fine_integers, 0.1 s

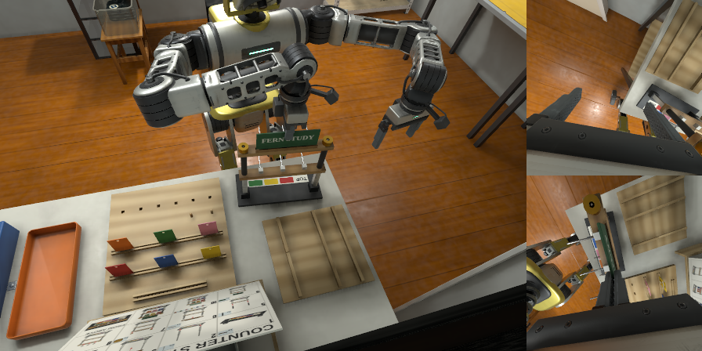R 368 -29 317, 0 0 -100, 96 -27 0, 3. L 444 278 253, 0 0 -100, 0 -100 0, 110. Base. Camera 824 -310 898, -51 24 -83, 39 92 3
36815,-2856,31726,24985,18959,15,296,44353,27835,25331,31408,5,18,11000,0,0,0

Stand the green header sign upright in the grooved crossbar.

36805,-2882,31552,25007,18976,-119,2197,44371,27836,25315,31408,6,9,11000,0,1,3
